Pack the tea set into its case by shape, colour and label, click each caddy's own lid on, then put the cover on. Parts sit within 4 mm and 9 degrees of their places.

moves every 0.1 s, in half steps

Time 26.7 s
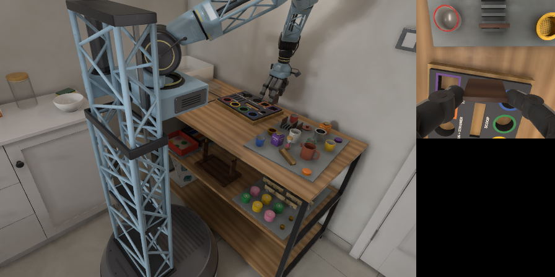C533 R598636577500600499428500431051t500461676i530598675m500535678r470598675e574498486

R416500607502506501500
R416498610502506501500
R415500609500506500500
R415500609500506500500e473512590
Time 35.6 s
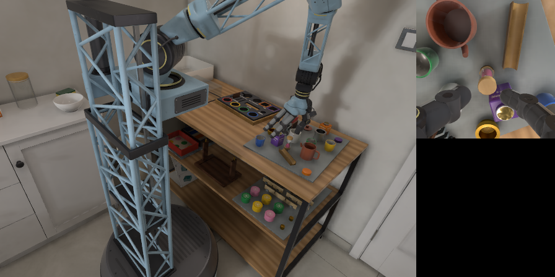C533 R606651505500600500405500470036t500469676i530623659m500529678r470622659e570488448

hold
hold
R498516499e509512502
R497532497e516522503
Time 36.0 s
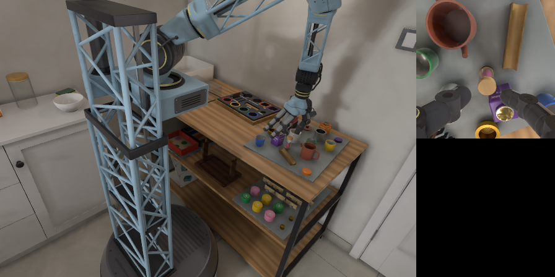C533 R606652505500600500405500470036t500469676i530622659m500529678r470622659e570488448

R497542497
R498536499
R498522499
hold
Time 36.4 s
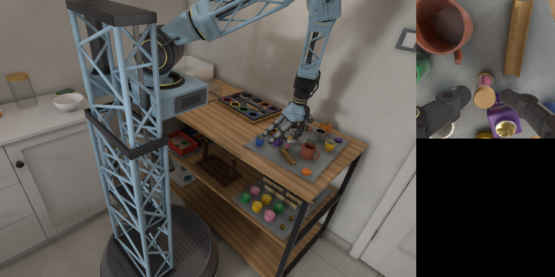C533 R605659504500600500405500470036t500469676i530622659m500529678r470622659e573493450

hold
R500498500
hold
Rt500503500i500502498m500497500r500502498
Rt500506500m500493500
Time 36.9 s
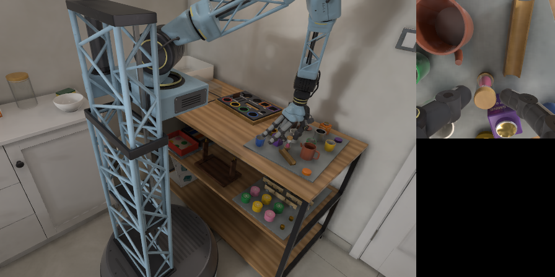C533 R606659504500600500405500470034t500471676i530622660m500527678r470622660e573493450

Rt500510500m500490500
Rt500502500m500496499
Rt500505498i500500499m500492497r500500499
Rt500508497i500496503m500486495r500496503
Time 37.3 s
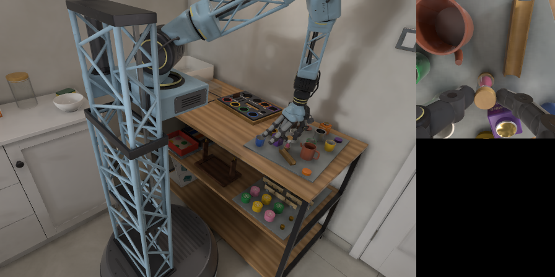C533 R606659504500600500405500470024t500475675i530619662m500522677r470619662e573493450

R499484502500502500500t500509497i500493506r500493506
R499456504t500509497i500494505r500494505
R498422512500504500500i500496503r500496503
R495394527500508500500i500496503r500496503
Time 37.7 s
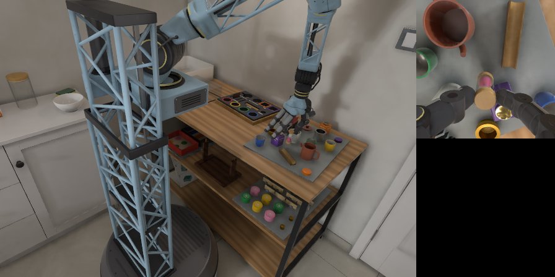C533 R605649506500600500404500472023t500475675i530611668m500521677r470611668e570488449

R492384549500514500500i500497502r500497502
R489388575500518500500
R483410596500518503500
R482432616500520503500e486476559
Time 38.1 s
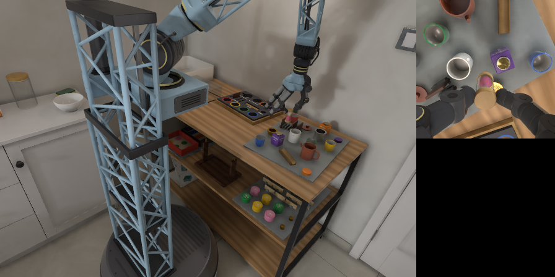C533 R602628521500600500401500483023t500476675i530608670m500522677r470608670e561475454

R480456628499520502500i500499501r500499501e499492575
R477476635500522500500
R477490638500522500500
R478498636502522501500
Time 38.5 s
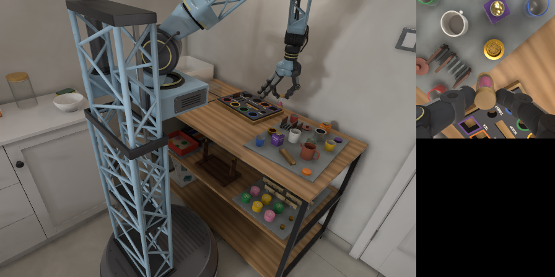C533 R598624548500600499400500499023t500476675i530606672m500522677r470606672e560474470

R478508636502520501500
R478520634500520500500
R477540628500520500500
R480560619501518498500
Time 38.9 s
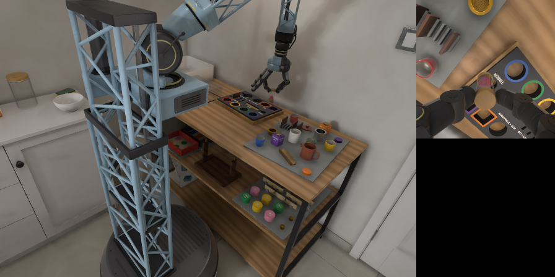C533 R593629574499600499401499514023t500476675i530606672m500522677r470606672e562481491

R485582595501516498500
R490594567501514498500
R493592539501510498500
R497576516e518552531
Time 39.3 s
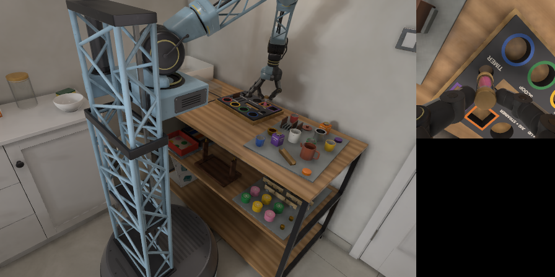C533 R591647587500600499402500522023t500476675i530606672m500522677r470606672e565494508

R500548503e514534512
R501522498e507514501
hold
hold
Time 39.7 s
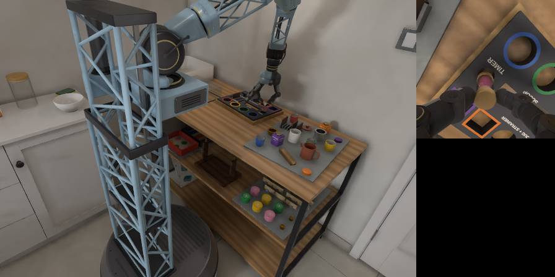C533 R591651587500600500402500522023t500476675i530606672m500522677r470606672e567499510

hold
hold
R498504499
R497508497502500501500
R496512499
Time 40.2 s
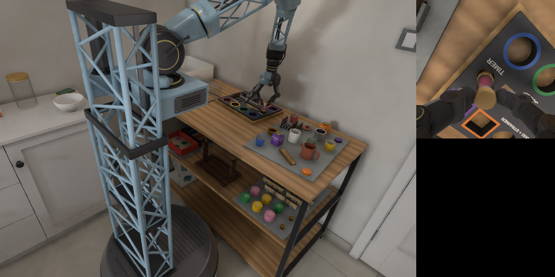C533 R590652586500600500402500522023t500476675i530606672m500522677r470606672e567499510

R498512499
R498512499
R498512499
R500512500
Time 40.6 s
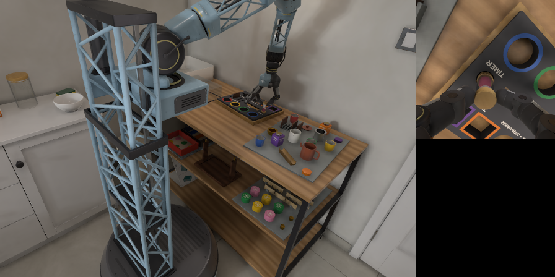C533 R590655586500600501402499522023t500476675i530606672m500522677r470606672e568501510

R500512500
R500512500
R500512500
R500512500
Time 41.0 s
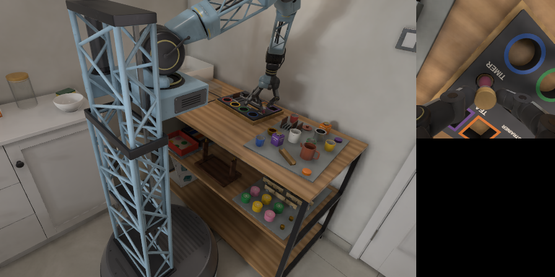C533 R590657586499600501402499522023t500476675i530606672m500522677r470606672e568502511

R501512498
R501512498
R501512498
R500510500
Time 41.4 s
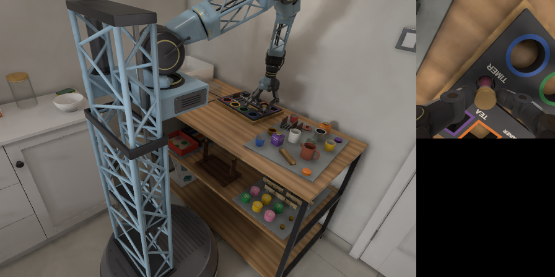C533 R590660586500600501402499522023t500476675i530606672m500522677r470606672e569504512

R500506500
R500500500
hold
hold
R498500499
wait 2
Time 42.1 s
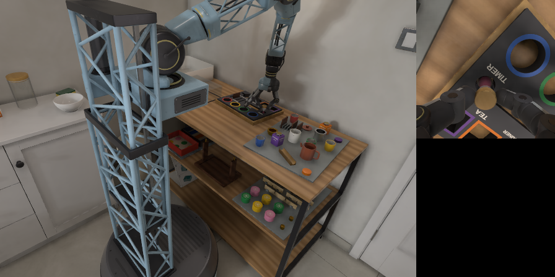C533 R590660586500600501402499522023t500476675i530606672m500522677r470606672e569504512

Rt500507498m500490497
Rt500502499i500501500m500497499r500501500
Rt500499500m500501500
hold
Rt500499500i500500501r500500501
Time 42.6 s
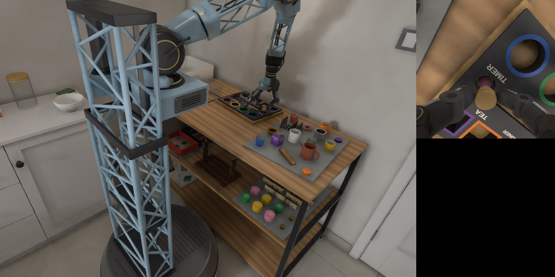C533 R590660586500600501402499522026t500474675i530606671m500523678r470606671e569504512

Rt500499500i500498502m500501500
Rt500497500i500499501m500503500r500499501
Rt500492500i500508495m500508500r500507495
Rt500489500i500513491m500510500r500511493
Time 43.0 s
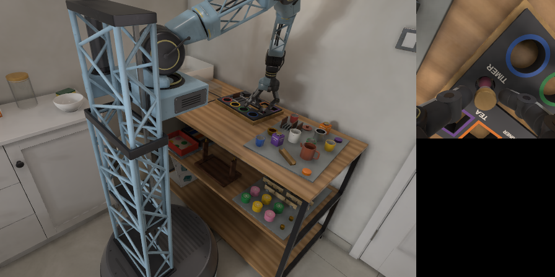C533 R590660586500600501402499522035t500470675i530607671m500528678r470603673e569504512

Rt500490500i500509494m500510500r500517488
Ri500512491r500514490
Ri500510492r500508494
R500494500i500507494r500505495
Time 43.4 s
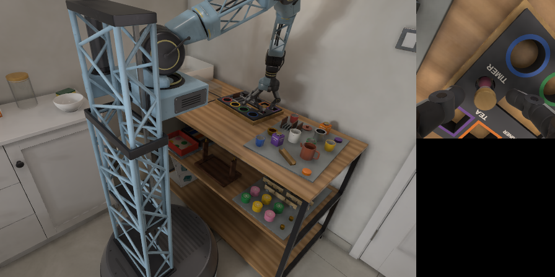C533 R590660586500600501402499522051t500462675i530621660m500536678r470618663e569504512

R500472497i500505495r500505495
R500444487500504500500
R503418460500514500500i500505496r500504497
R503408429500524500500
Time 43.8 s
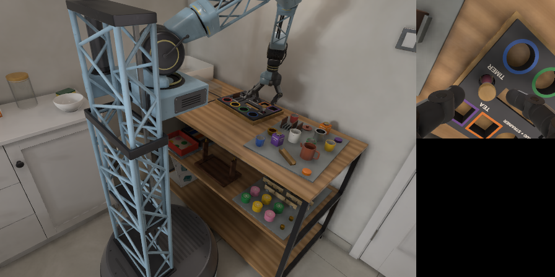C533 R591648581500600501404500528052t500462675i530621660m500536678r470618663e567496508

R505422399500530500500
R505446378499536502500r500505496
R507474366499540502500r500505496
R508488362499542502500
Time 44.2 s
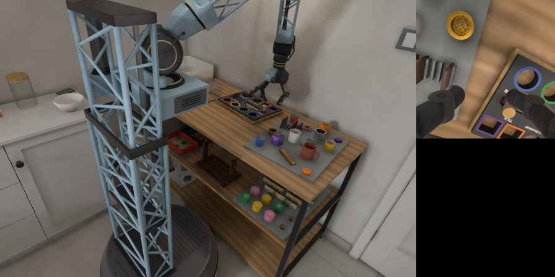C533 R592638557501600501414500551052t500461675i530623658m500536678r470623658e561480493

R506496361499542502500r500502498
R506500361499540502500r500502498
R508506362499540502500
R507516366499538502500r500503497
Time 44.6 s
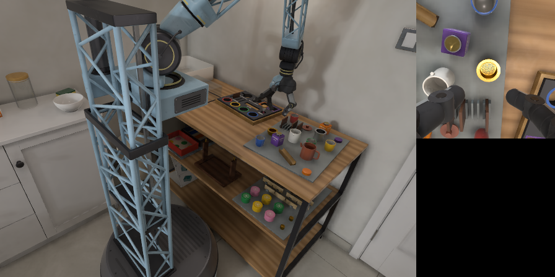C533 R594639530500600501432500573052t500461675i530623658m500536678r470623659e558472480

R505536383497532500500
R503556408497524500500
R501564446497514500500
R501556474500508500500
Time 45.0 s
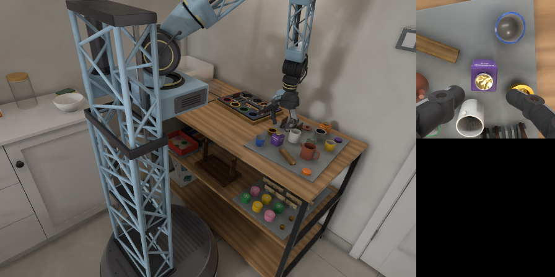C533 R594649514500600500444500583052t500461675i530623658m500536678r470622659e561475476

R501532496
hold
R502498501
hold
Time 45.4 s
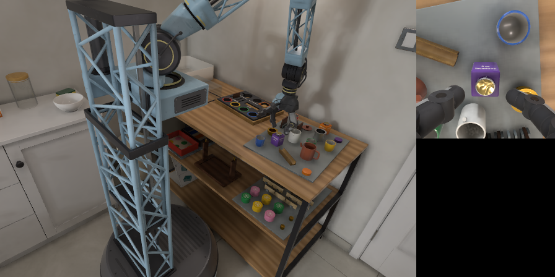C533 R594652513500600500444500583052t500461675i530623658m500536678r470622659e563478477

hold
hold
R498524499500496500500
R498546499500492500500
R498558499
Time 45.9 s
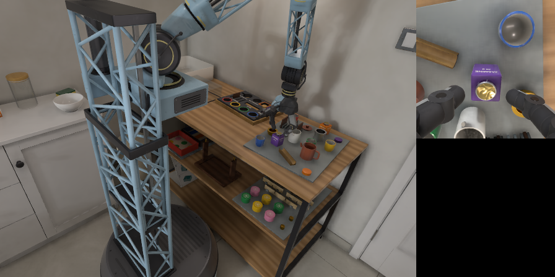C533 R594656513500600500442500582052t500461675i530623658m500536678r470622659e565481478

R502546501
R498528499
hold
hold
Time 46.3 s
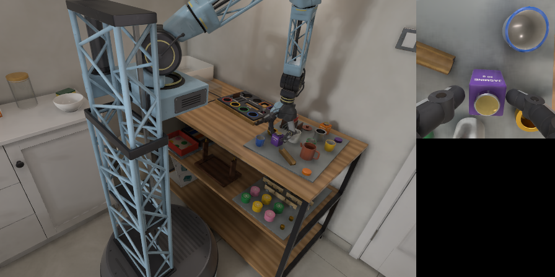C533 R595663513500600500441500581052t500461675i530623658m500536678r470622659e568485481

hold
Rt500502500i500501499m500497500r500503498
Rt500506500m500493500
Rt500509500m500490500
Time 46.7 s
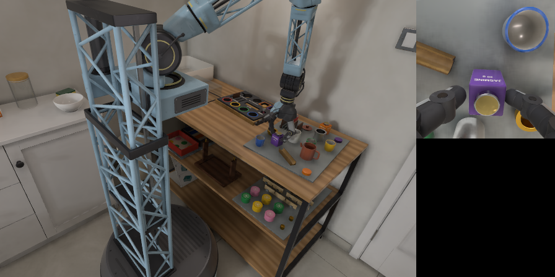C533 R594662513500600500441500581045t500464675i530623659m500532678r470624658e568485481

Rt500504500m500495500
Rt500499501m500499500
Rt500504499i500501499m500492498r500498502
Rt500509498i500497503m500484495r500493506
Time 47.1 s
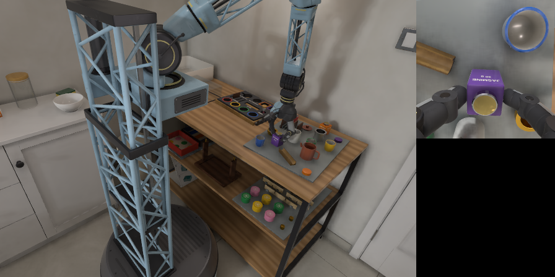C533 R594662513500600500441500581040t500466676i530622659m500530678r470624658e568485481

Rt500513496i500493506m500479493r500493506
R500486503i500491507m500481494r500492506
R500458506t500514496i500491507m500480494r500492506
R505428525i500493505r500492506
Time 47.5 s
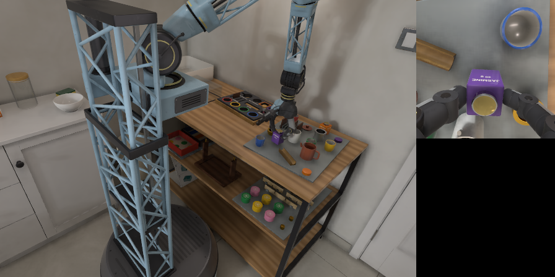C533 R595657514500600500441500581038t500467675i530613667m500529678r470614666e566483480

R508408552i500495504r500492505
R514412588r500492505
R519434613r500492505e482484527
R521460629r500492505e499510547
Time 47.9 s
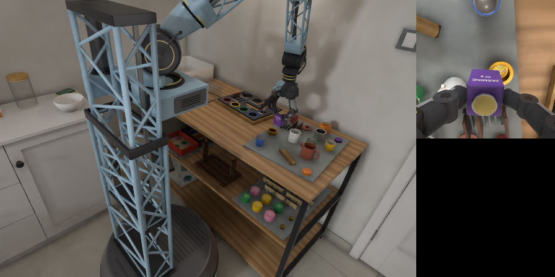C533 R597642532500600500441500581038t500467675i530607671m500529678r470604672e560475481

R522482634r500492504e511528562
R521492639500498500500
R521498639
R522500637r500497501
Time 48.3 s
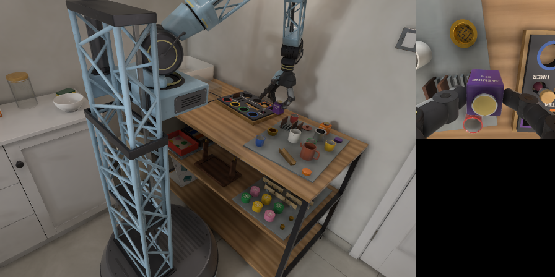C533 R601640559500600499441500580038t500467675i530606671m500529678r470597675e562482495

R523500636
R522502637
R522508637
R520526625
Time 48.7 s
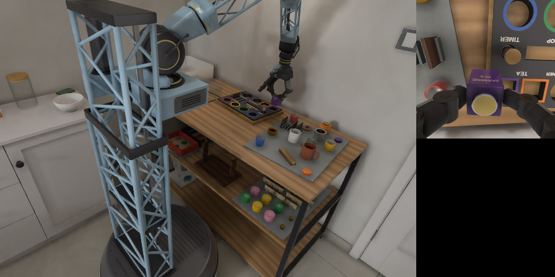C533 R605641587500600499441500580038t500467675i530606671m500529678r470595676e563493510

R517548604
R511562570501498498500
R507560538
R505544512
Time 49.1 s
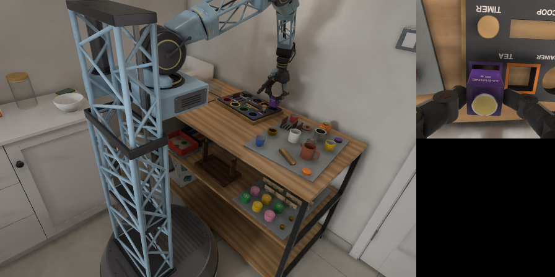C533 R607653600500600499440501580038t500467675i530606671m500529678r470595676e565507523

hold
R500504497
hold
hold
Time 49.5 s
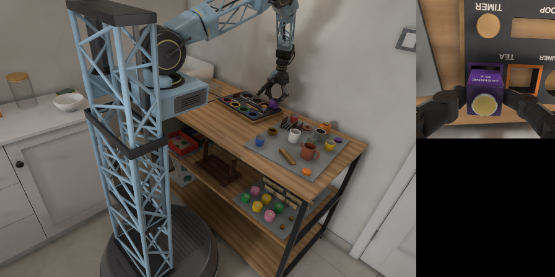C533 R607654600500600500440500580038t500467675i530606671m500529678r470595676e565509523

R500502500
R498504499501500498500
R496508499503500497500
R497510497504500495500
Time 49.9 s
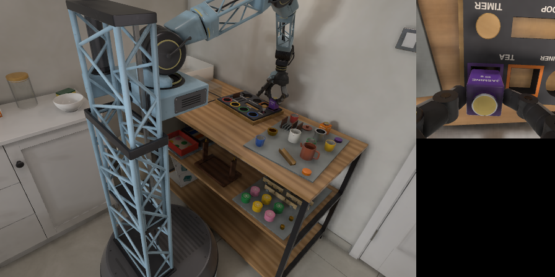C533 R607655599501600501440500580038t500467675i530606671m500529678r470595676e565509523

R497512497
R500512500
R500512500
R500512500
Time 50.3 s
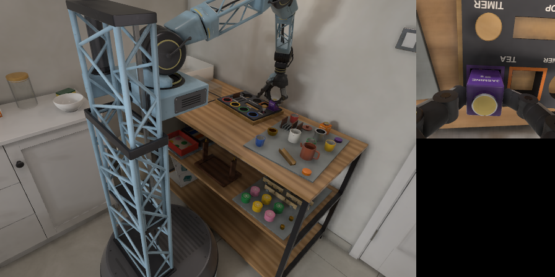C533 R607658599502600502440500580038t500467675i530606671m500529678r470595676e565509524

R500512500
R500512500
R500512500
R500510500
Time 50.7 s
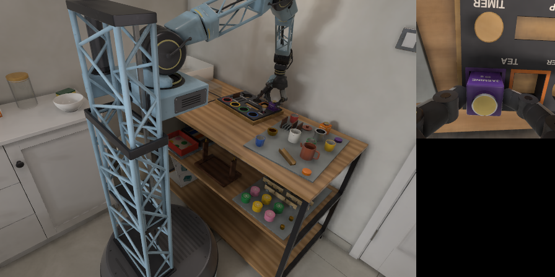C533 R607661599502600502440500580038t500467675i530606671m500529678r470595676e566511524

R500510500
R500512500
R500512500
R498510499
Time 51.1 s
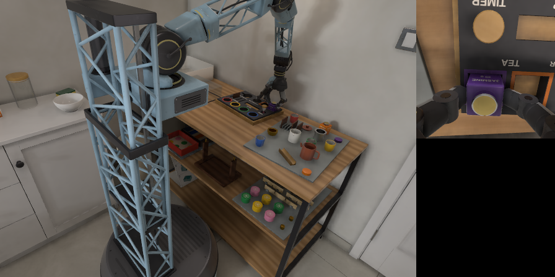C533 R607663599502600502440500580038t500467675i530606671m500529678r470595676e566513525

hold
R500502497
R500500500
hold
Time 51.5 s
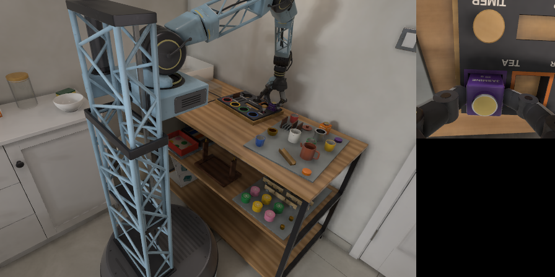C533 R607663599502600502440500580038t500467675i530606671m500529678r470595676e566513525

hold
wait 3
R500500497t500508498i500501499m500488497
Rt500501500i500501500m500498500
Rt500499500i500501500m500501500
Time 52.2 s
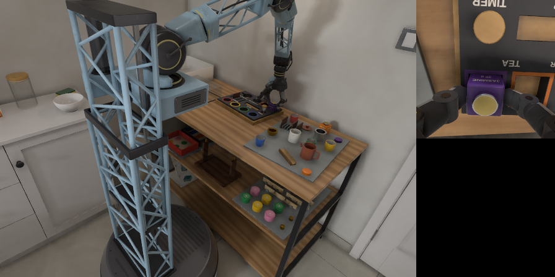C533 R607663599502600502440500580040t500467675i530605672m500530678r470595676e566513525

R500500500
Rt500499500
Rt500499500m500500499
Rt500496500m500503500
Rt500492500i500509494m500508500r500513493
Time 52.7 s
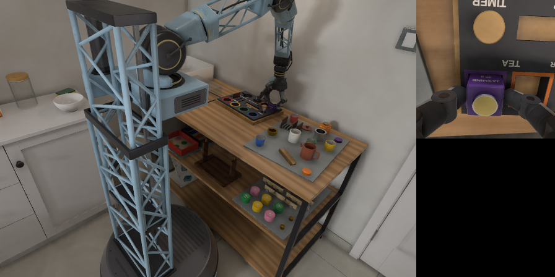C533 R607663599502600502440500580044t500465675i530605672m500532678r470595676e566513525

Rt500494500i500511492r500517491
Rt500497500i500508494m500504500r500517490
R498490499i500511491r500515489
R498464496i500511491r500513490
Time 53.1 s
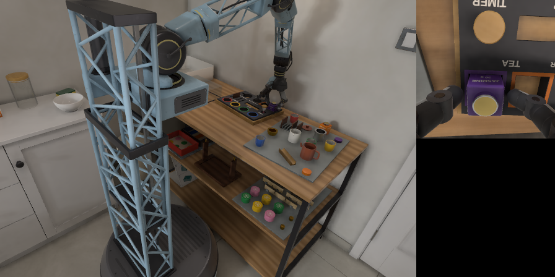C533 R607662599502600502440500580055t500459675i530612667m500538678r470614665e566513525

R493434484
R484408460i500506495r500506496
R472406431499500502500i500505496r500503498
R463420405i500505496
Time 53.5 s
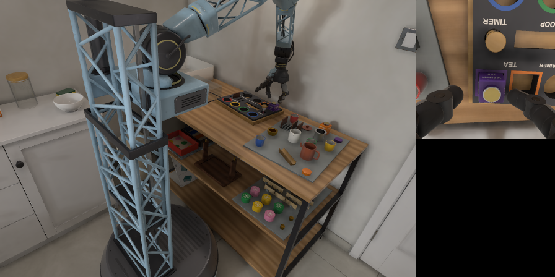C533 R604647592503600502440500580055t500459675i530620661m500538678r470625657e562497518

R456446386i500504496
R451472376
R449486372497500503500i500503497
R447496371i500503497
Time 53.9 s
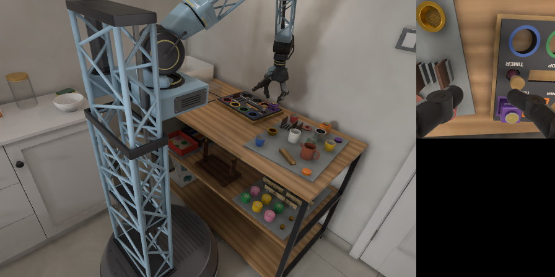C533 R595639568502600502440500580055t500459675i530621661m500538678r470625657e557480504

R449498369
R449502369
R450500371497500503500i500503497
R449500372
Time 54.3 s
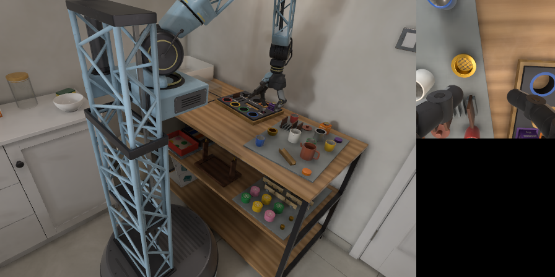C533 R585639542502600501440500580055t500459675i530620661m500538678r470625657e553470492

R449504372i500503497
R449516372i500503497
R454536384i500503497
R464562409497498503500i500506494
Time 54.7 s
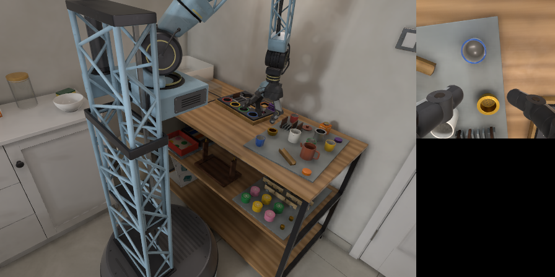C533 R575642517501600501440500580055t500459675i530618663m500538678r470625657e550465483

R475578440i500507494
R488572471
R495552490i500505496
R500524497i500503497
